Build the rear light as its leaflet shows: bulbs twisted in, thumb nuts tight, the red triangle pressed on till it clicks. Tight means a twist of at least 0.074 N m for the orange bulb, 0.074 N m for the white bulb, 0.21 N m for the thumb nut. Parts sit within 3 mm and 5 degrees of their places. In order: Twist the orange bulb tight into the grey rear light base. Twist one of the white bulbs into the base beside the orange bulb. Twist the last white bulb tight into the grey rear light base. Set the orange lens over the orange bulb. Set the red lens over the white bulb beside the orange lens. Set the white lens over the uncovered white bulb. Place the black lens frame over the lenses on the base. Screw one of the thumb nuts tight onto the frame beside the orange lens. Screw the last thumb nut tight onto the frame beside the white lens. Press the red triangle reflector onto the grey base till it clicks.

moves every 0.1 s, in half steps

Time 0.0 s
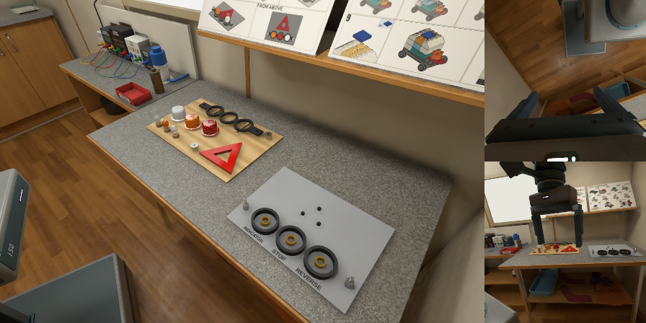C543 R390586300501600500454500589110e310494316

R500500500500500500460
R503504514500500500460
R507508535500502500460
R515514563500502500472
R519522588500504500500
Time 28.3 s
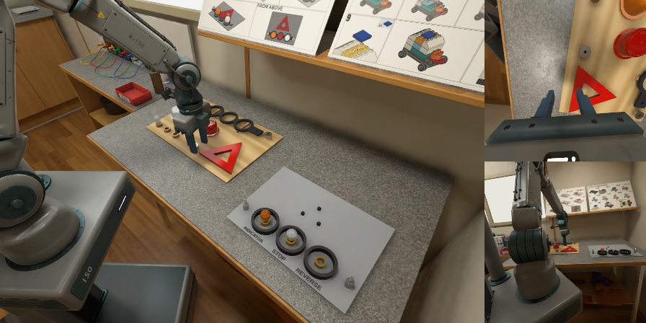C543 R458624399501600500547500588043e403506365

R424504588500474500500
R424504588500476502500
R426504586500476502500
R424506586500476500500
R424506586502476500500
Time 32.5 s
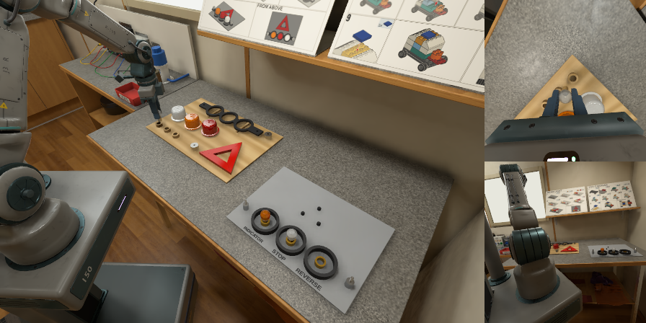C543 R413629450501600500492500600024e388515384

R576476414500488502500
R576484414500486500500e526472452
R576486412500486500500
R576486412498488500500
R578486412498488500500
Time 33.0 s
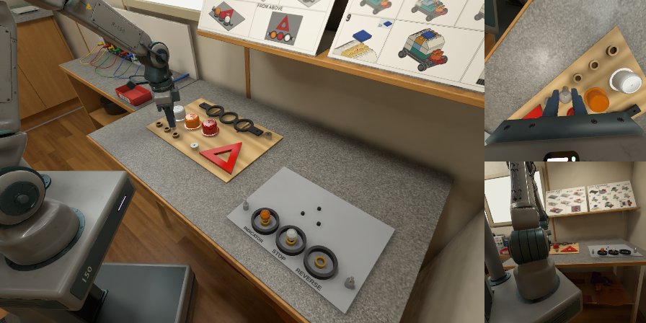C543 R435623426500600500479500598024e396507371

R576488414500488500500
R576488414500488500500
R576488412500488500500
R576490412498486500500
R576492414498486500500
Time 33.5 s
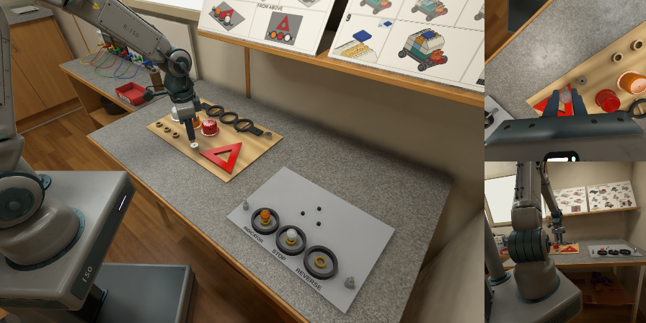C543 R453620405500600501469499595024e404504360

R578492414500488500500
R578492414500488500500
R578494412500488500500
R576496414500486500500
R576498414500486500500
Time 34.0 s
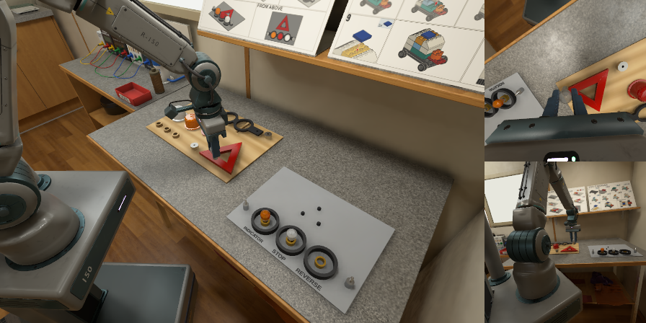C543 R475618381500600500457500590024e413505352

R576498412500488500500
R578500412500488500500e544516484
R578500414498488500500
R576502414498488500500
R576504414500488500500
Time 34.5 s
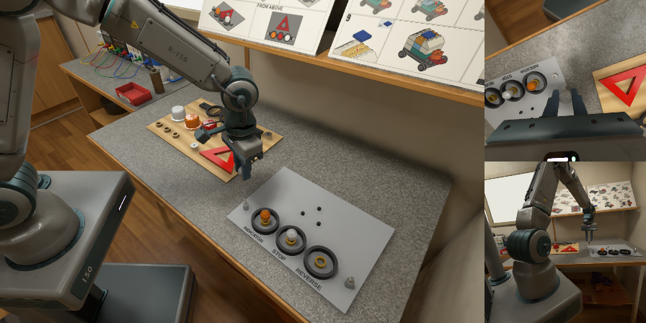C543 R496618358500600500447500585024e425509347

R578504412500486500500
R578504412500486498500
R578506412500488498500
R576506412500488500500
R578510414500488500500
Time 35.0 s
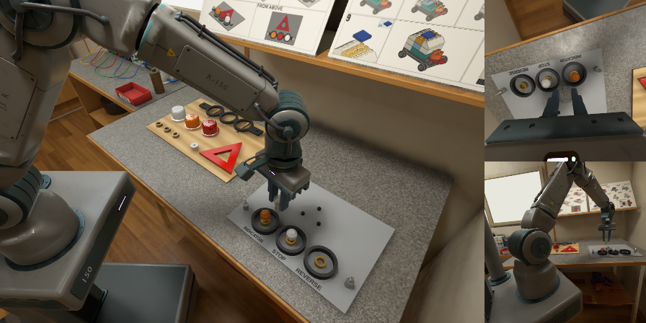C543 R516619335500600500437500578024e440518338

R575516416500488500500
R573522416500488498500
R567534423500488498500
R556546437500490500500
R535546463
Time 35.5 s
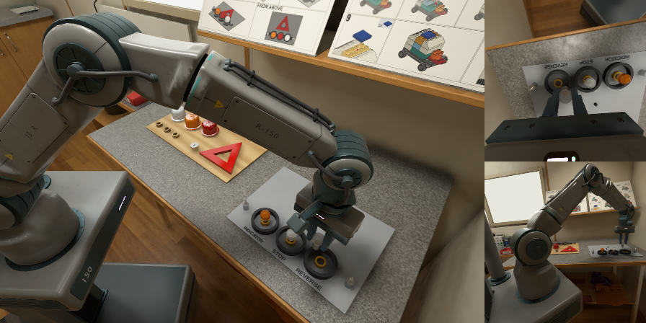C543 R534627315499600500429499571024e455533327

R515538483
R502520496
hold
hold
hold
hold
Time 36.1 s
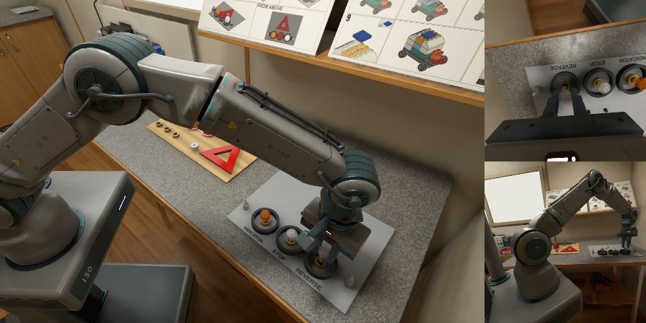C543 R536632313500600500429500571024e457536325

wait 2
R500508500
R500518500
R500522500
R500520500
R500516502500498498500
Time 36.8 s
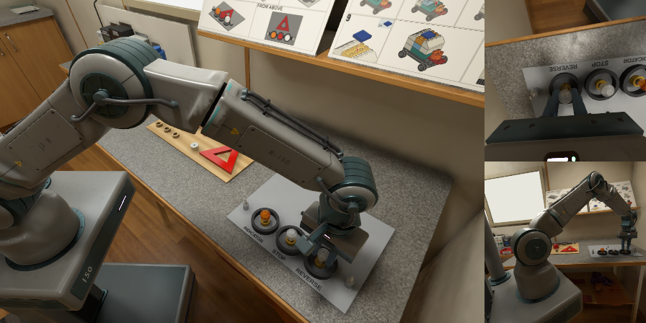C543 R536636313500600500429500571024e459538325

R500514502
R498508500500500500500
hold
hold
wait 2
R500506502500544500500
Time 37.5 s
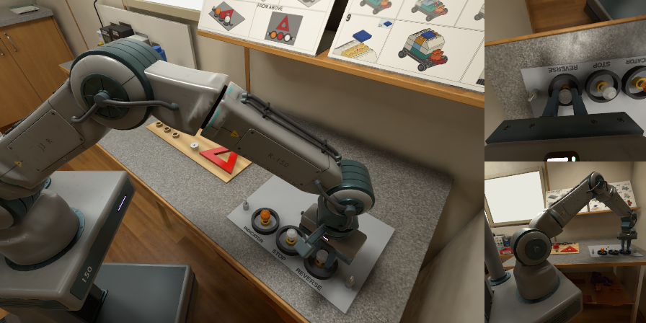C543 R536637313500600500429500570024e459538325

R500506502500588500500e505508533
R500506500500608500500
R500506500498610500500
R500504500498610500500
R500504500500610500500
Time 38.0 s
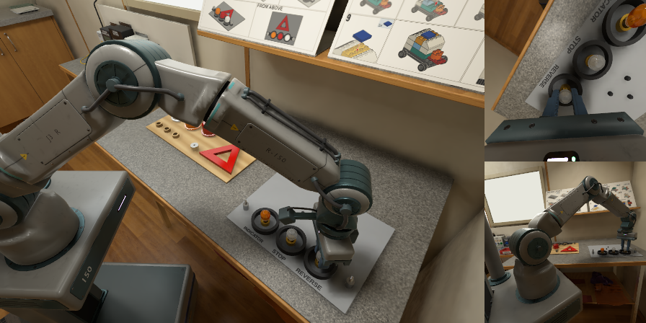C543 R536637313500600500509500600024e459540333

R500504500500610500500
R500504500498608500500
R500504500498590500500
R500504498500568500500
R500502498500540500500
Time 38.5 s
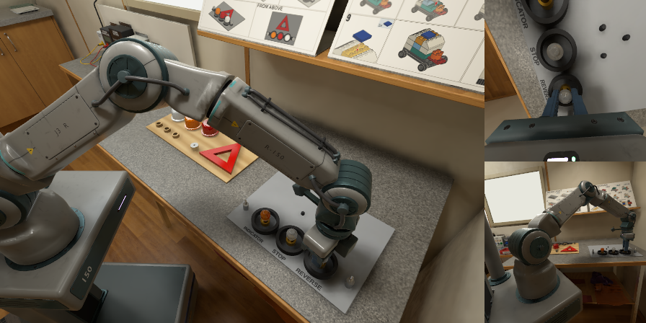C543 R536637313500600500579500561024e460542339

hold
R500502500
hold
R500502500500502500540
R500502500500502500540
